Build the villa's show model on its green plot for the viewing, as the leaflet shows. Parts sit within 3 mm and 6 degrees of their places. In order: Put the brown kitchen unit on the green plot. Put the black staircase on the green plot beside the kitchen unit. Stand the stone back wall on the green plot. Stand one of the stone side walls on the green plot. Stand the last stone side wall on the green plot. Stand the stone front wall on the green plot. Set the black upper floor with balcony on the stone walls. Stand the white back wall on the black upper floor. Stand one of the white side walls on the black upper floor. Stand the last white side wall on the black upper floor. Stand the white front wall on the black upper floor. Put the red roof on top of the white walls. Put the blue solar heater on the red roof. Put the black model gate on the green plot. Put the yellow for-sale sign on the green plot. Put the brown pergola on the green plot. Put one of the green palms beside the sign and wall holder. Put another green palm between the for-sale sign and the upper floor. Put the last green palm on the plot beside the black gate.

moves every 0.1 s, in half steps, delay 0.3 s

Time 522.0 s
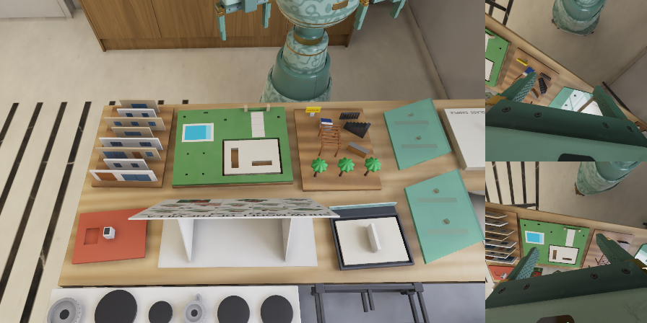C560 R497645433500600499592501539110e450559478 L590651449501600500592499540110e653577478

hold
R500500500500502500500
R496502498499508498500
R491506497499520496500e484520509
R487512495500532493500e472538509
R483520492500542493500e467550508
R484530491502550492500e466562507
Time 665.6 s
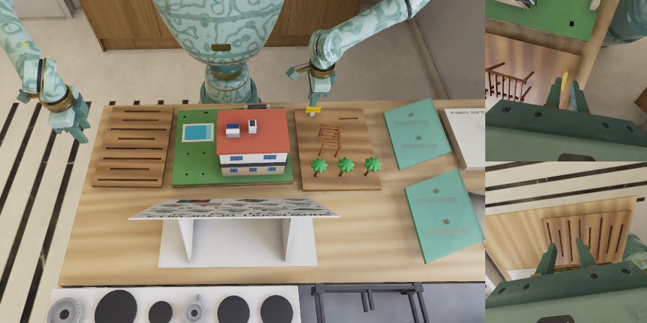C560 R389679374500600499488501599038e351606434 L552701418501600500498500600019e611613444

hold
L500514500500502500500
L500530500e491508484
L500534500
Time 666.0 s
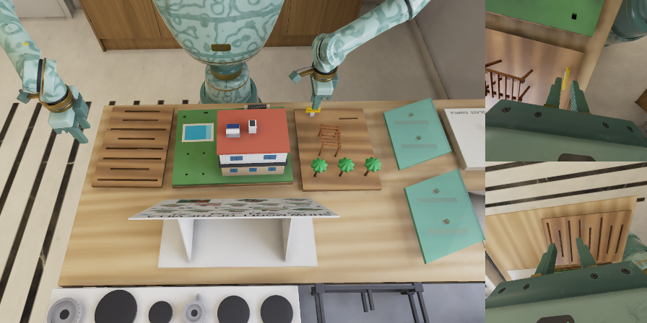C560 R389679374500600499488501599038e351606433 L553702418501600500498500600019e611614444

L499530498500500500500
L500520500
L501508502
hold
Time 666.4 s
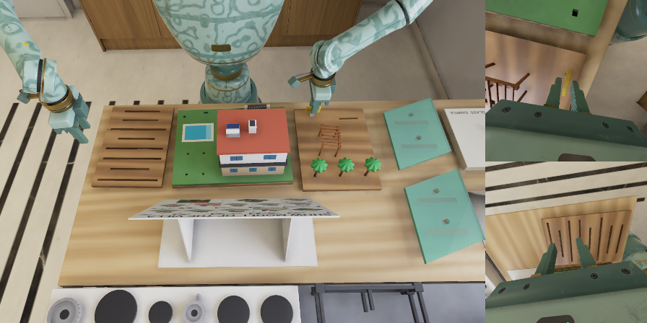C560 R389679374500600499488501599038e351606434 L553709418501600500498500600019e609616441

L498500501
L500500500500500500481
L500500500
hold
hold
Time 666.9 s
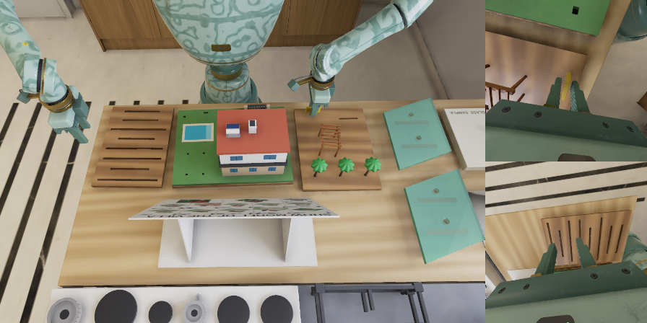C560 R389679374500600499488501599038e351606434 L553711418501600500499500600019e609617441

hold
hold
hold
hold
hold
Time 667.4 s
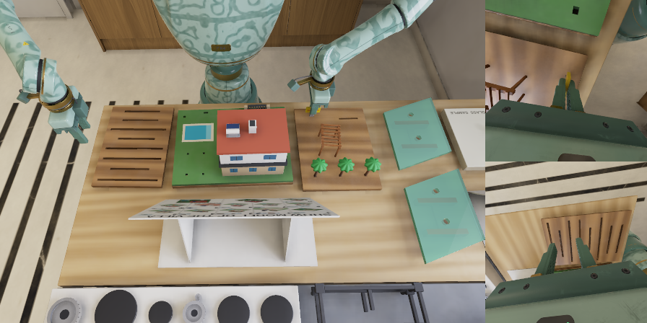C560 R389679374500600499488501599038e351606434 L553711418501600500499500600005e609617441

hold
L500488500
L498474501
L489456502
L475446503
L448448502
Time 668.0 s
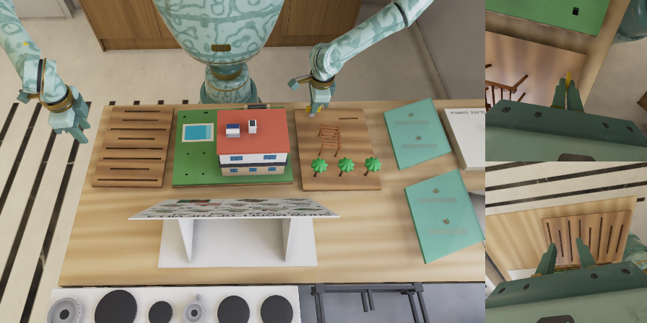C560 R389679374500600499488501599038e351606434 L553709418501600500498500600005e609616441

L421458501
L403472501
L399484501500498500500
L399490504
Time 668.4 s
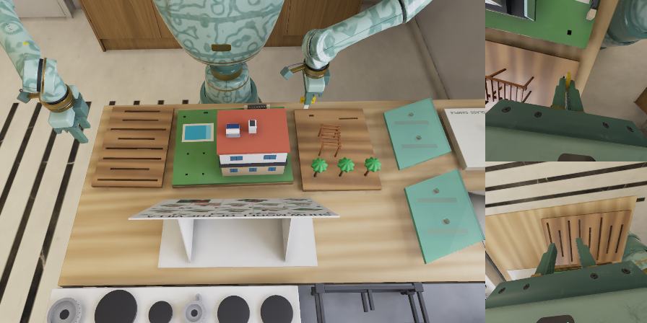C560 R389679374499600499488501599038e351606434 L542697418501600500498500600005e606614434

L399494504e410522421
L397496503
L397496503
L399496504501498502500
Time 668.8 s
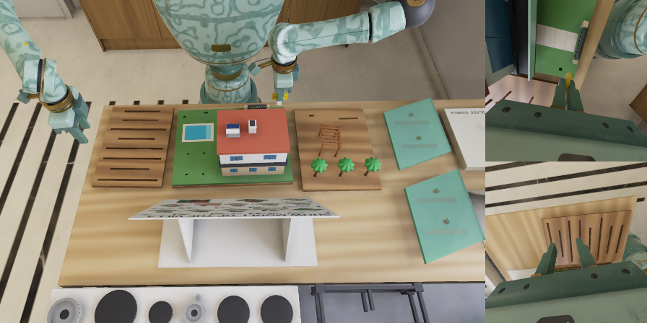C560 R389679374499600499488501599038e351606433 L519695418502600500497500600005e588619415

L399496504
L397498503
L399500501
L400508503498498501500
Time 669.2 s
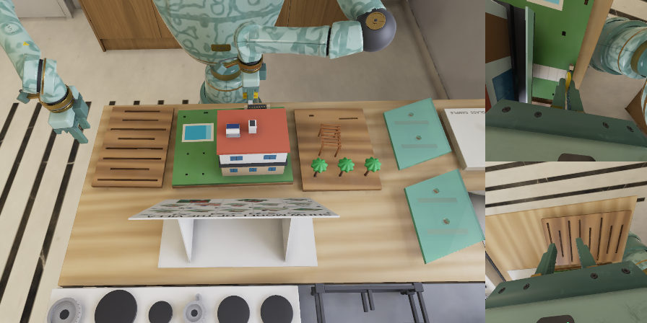C560 R389679374499600499488501599038e351606433 L496694419502600501497499600005e564624404

L403518504
L421530501
L442540501
L468536500
